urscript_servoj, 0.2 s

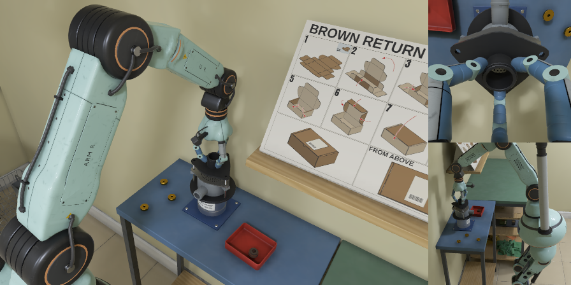R joints 1 20 100 0 53 -62, 479 -8 208, 0 0 -100, 48 88 -1, 35, tips 0 -26 146, 22 13 146, -23 13 146. Torso joints 291. Base. Camera -158 -442 834, 66 46 -59, 59 -81 4
servoj([0.0139, 0.3446, 1.7527, -0.0026, 0.9296, -1.0867])
rq_move(191)
set_thumb([0.000, -0.026, 0.146])
set_index([0.022, 0.013, 0.146])
set_middle([-0.023, 0.013, 0.146])
set_torso([0.291])
set_base([0.000, 0.000, 0.0000])

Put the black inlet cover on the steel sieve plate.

servoj([0.0176, 0.3452, 1.7589, 0.0059, 0.9209, -1.1415])
rq_move(218)
set_thumb([0.000, -0.005, 0.136])
set_index([-0.004, -0.004, 0.131])
set_middle([0.003, -0.001, 0.131])
set_base([0.000, 0.000, 0.0001])
